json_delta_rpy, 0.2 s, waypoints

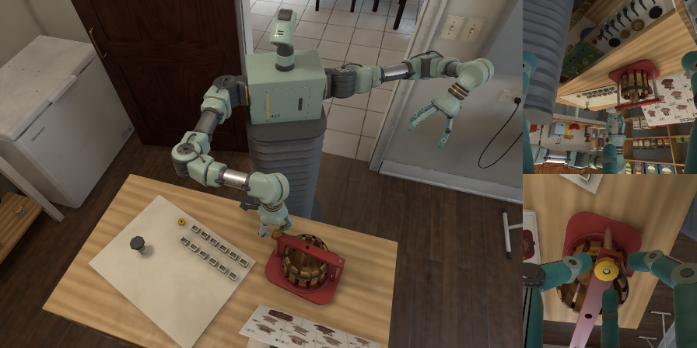R 529 -93 251, 0 0 -100, -73 68 0, 42, tips 0 -29 146, 25 14 146, -25 15 146. L 257 468 362, 22 -54 -82, 65 71 -29, 142, tips 0 82 147, 71 -41 147, -71 -41 147. Base. Camera 1045 -133 1279, -58 1 -81, 8 100 -4

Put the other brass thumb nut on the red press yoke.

{"right": {"position": {"x": -36.0, "y": -72.1, "z": 1.9}, "rotation": {"roll": 0.0, "pitch": 0.0, "yaw": 11.7}, "thumb": {"thumb_x": 0.0, "thumb_y": -0.1, "thumb_z": 0.0}, "index": {"index_x": 0.3, "index_y": 0.2, "index_z": 0.0}, "middle": {"middle_x": 0.3, "middle_y": 0.1, "middle_z": 0.1}}, "left": {"position": {"x": -0.6, "y": -0.3, "z": 0.3}, "rotation": {"roll": 0.1, "pitch": -0.1, "yaw": 0.0}}}
